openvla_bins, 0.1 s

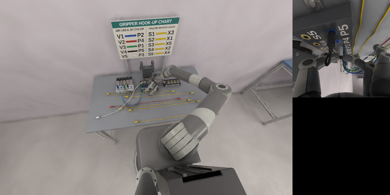R 26 -130 1065, -68 33 65, -12 83 -54, 7, tips 0 -17 158, 30 102 172, 0 13 159, -30 102 172. Base. Camera 1763, 0 -52 -86

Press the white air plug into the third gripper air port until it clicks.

128 128 128 128 128 128 43 128 127 128 128 130 127 128 130 128 128 130 126 128 128 128
